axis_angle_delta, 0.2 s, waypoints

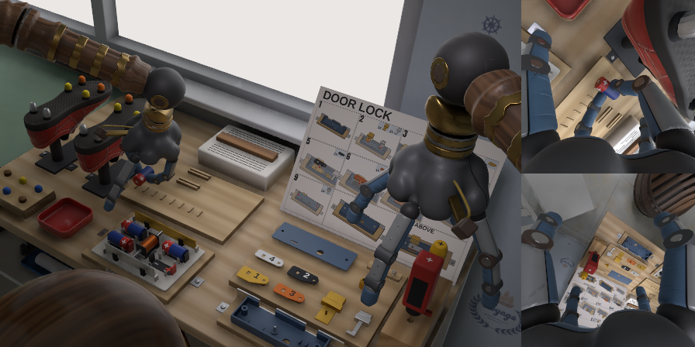R 594 -228 345, 0 0 -100, 0 100 0, 195, tips 0 -110 179, 109 0 179, 0 109 179, -109 0 179. L 624 466 75, 1 36 -93, -28 90 34, 16, tips 0 17 178, 123 0 174, 0 -18 178, -123 0 174. Base. Camera -8 -479 936, 58 54 -61, 70 -71 5

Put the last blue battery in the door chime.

right position: 0.0 0.0 0.0; rotation: 0.90 -0.44 -0.02 0.1
left position: -1.2 -2.3 1.9; rotation: -0.11 -0.26 0.96 8.3; gripper: 0.1; thumb: 0.0 -1.8 -1.1; index: -0.5 0.0 0.3; middle: 0.0 2.6 -1.7; ring: 0.5 0.0 0.3
base: 0.0 0.0 0.0
